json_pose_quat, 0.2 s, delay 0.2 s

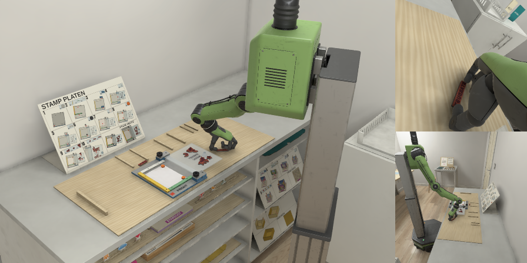R 329 -457 7, 1 1 -100, -90 -44 -1, 30, tips 16 16 107, 16 78 108, 7 44 70, -10 40 62. Base. Camera -133 1207 1067, 29 -82 -49, -94 -34 2
{"arm": {"position": [0.329, -0.457, 0.007], "rotation": [0.004, -0.849, 0.528, -0.001], "gripper": 0.030, "thumb": [0.016, 0.016, 0.107], "index": [0.016, 0.078, 0.108], "middle": [0.007, 0.044, 0.070], "ring": [-0.010, 0.040, 0.062]}, "base": [0.000, 0.000, 0.000]}

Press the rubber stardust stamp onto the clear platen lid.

{"arm": {"position": [0.329, -0.458, 0.016], "rotation": [-0.001, -0.852, 0.523, -0.004], "gripper": 0.015, "thumb": [0.016, 0.022, 0.106], "index": [0.017, 0.071, 0.107], "middle": [0.007, 0.044, 0.065], "ring": [-0.010, 0.041, 0.058]}}
